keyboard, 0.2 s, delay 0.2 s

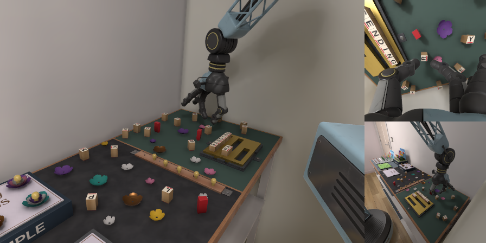R 126 320 866, -3 100 4, -61 -5 79, 25, tips 0 -25 176, 30 125 157, 0 23 178, -30 125 157. Base. Camera 394, 2 37 93, 100 -6 0

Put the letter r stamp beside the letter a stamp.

> d1 f20 w1 z4 thumb 0 -3 0 middle 0 2 0
